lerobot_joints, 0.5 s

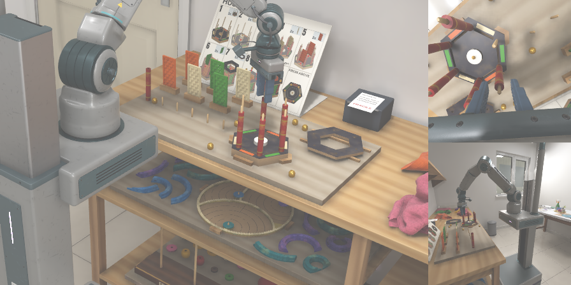R joints -11 47 -50 103 46 51 -30, 528 -214 159, 1 0 -100, 50 87 0, 36. Torso joints 586. Base. Camera -1044 -1118 1027, 72 49 -50, 58 -81 5
{"j1.pos": -10.6, "j2.pos": 47.0, "j3.pos": -49.5, "j4.pos": 103.3, "j5.pos": 45.8, "j6.pos": 51.1, "j7.pos": -30.4, "grip.pos": 33, "t1.pos": 586.5, "forward.pos": 0.0, "left.pos": 0.0, "turn_left.pos": 0.0}

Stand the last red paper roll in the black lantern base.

{"j1.pos": -23.8, "j2.pos": 38.9, "j3.pos": -56.9, "j4.pos": 106.7, "j5.pos": 39.7, "j6.pos": 55.8, "j7.pos": -20.9, "grip.pos": 33, "t1.pos": 586.1, "forward.pos": 0.2, "left.pos": 0.0, "turn_left.pos": 0.0}
